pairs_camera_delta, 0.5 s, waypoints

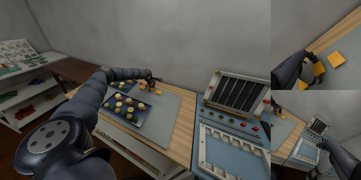R 301 128 144, 0 77 63, 65 -48 59, 96, tips 15 -12 123, 21 106 124, 4 106 125, -13 107 122, -28 104 102. L 146 -16 849, 0 77 64, -50 55 -67, 52, tips 15 -12 124, 24 -78 125, 6 -80 125, -10 -40 66, -22 -39 59. Base. Camera 560, 0 -77 -64

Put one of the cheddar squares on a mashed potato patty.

R: position x=+0 y=+0 z=+0 | L: position x=+0 y=+4 z=+2 rotation rx=+0.1 ry=+0.0 rz=+0.0 grip=-9 thumb thumb_x=+0 thumb_y=-2 thumb_z=+0 index index_x=+0 index_y=+3 index_z=+0 middle middle_x=+0 middle_y=+9 middle_z=+0 ring ring_x=+0 ring_y=+0 ring_z=+0 little little_x=+0 little_y=-1 little_z=+0 | base forward=+0 left=+0 turn_left=+0.0
